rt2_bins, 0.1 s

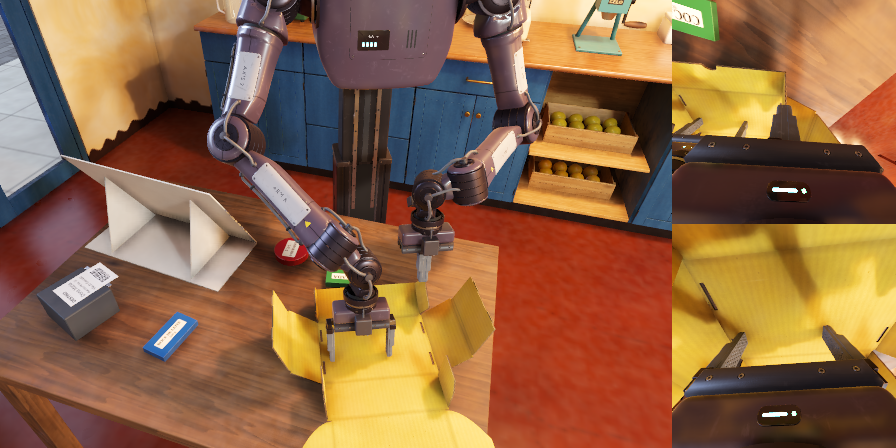R 497 -99 17, 25 0 -97, 2 100 0, 110. L 372 59 101, 21 0 -98, 2 100 0, 0. Base. Camera 1071 -226 844, -77 10 -63, 12 99 1

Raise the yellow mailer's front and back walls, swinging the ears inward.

0 128 128 128 128 128 128 0 141 128 126 128 135 129 253 128 128 128
